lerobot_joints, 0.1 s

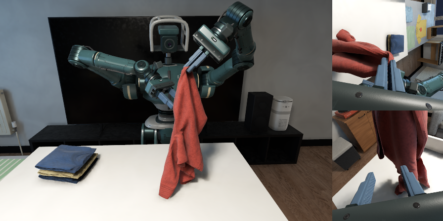R joints 131 37 -111 120 -105 33 -124, 466 11 1144, 57 62 -53, 73 -68 0, 50. L joints 120 18 -88 46 -41 88 -160, 555 42 1288, 5 -70 -71, -36 -67 64, 4. Torso joints 362. Base. Camera 1196 -48 1373, -94 3 -33, 3 100 -1
{"right_j1.pos": 130.8, "right_j2.pos": 36.8, "right_j3.pos": -111.4, "right_j4.pos": 120.4, "right_j5.pos": -105.4, "right_j6.pos": 32.8, "right_j7.pos": -123.9, "right_grip.pos": 45, "left_j1.pos": 120.2, "left_j2.pos": 18.3, "left_j3.pos": -87.8, "left_j4.pos": 45.5, "left_j5.pos": -41.3, "left_j6.pos": 88.3, "left_j7.pos": -160.1, "left_grip.pos": 3, "t1.pos": 362.5, "forward.pos": 0.0, "left.pos": 0.0, "turn_left.pos": 0.0}

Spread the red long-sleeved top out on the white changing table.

{"right_j1.pos": 129.5, "right_j2.pos": 33.7, "right_j3.pos": -110.0, "right_j4.pos": 119.4, "right_j5.pos": -109.5, "right_j6.pos": 33.9, "right_j7.pos": -118.9, "right_grip.pos": 41, "left_j1.pos": 120.2, "left_j2.pos": 18.4, "left_j3.pos": -87.8, "left_j4.pos": 45.6, "left_j5.pos": -41.2, "left_j6.pos": 88.3, "left_j7.pos": -160.2, "left_grip.pos": 0, "t1.pos": 362.5, "forward.pos": -0.2, "left.pos": 0.1, "turn_left.pos": 0.0}
